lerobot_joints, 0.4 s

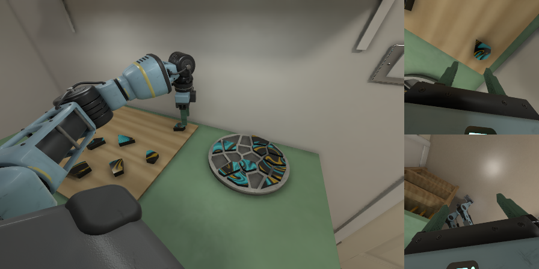R joints 72 115 -31 129 -67 87 -126, 307 -459 142, 0 0 -100, -50 -87 0, 110. L joints 116 56 -71 73 -97 102 142, 583 463 81, 0 0 -100, 80 60 -1, 60. Torso joints 329. Base. Head 40 38. Camera 205 56 422, 60 51 -61, 64 -77 0
{"right_j1.pos": 72.1, "right_j2.pos": 115.1, "right_j3.pos": -30.7, "right_j4.pos": 129.4, "right_j5.pos": -67.5, "right_j6.pos": 86.9, "right_j7.pos": -126.2, "right_grip.pos": 100, "left_j1.pos": 116.3, "left_j2.pos": 56.3, "left_j3.pos": -71.3, "left_j4.pos": 72.6, "left_j5.pos": -97.2, "left_j6.pos": 102.1, "left_j7.pos": 142.2, "left_grip.pos": 55, "t1.pos": 328.9, "forward.pos": 0.0, "left.pos": 0.0, "turn_left.pos": 0.0, "pan.pos": 40.1, "tilt.pos": 37.9}

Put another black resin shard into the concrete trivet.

{"right_j1.pos": 72.1, "right_j2.pos": 115.1, "right_j3.pos": -30.6, "right_j4.pos": 129.3, "right_j5.pos": -67.5, "right_j6.pos": 86.9, "right_j7.pos": -126.2, "right_grip.pos": 100, "left_j1.pos": 113.9, "left_j2.pos": 58.0, "left_j3.pos": -71.3, "left_j4.pos": 68.4, "left_j5.pos": -98.4, "left_j6.pos": 98.9, "left_j7.pos": 140.6, "left_grip.pos": 55, "t1.pos": 328.9, "forward.pos": 0.0, "left.pos": 0.0, "turn_left.pos": 0.0, "pan.pos": 40.1, "tilt.pos": 37.9}
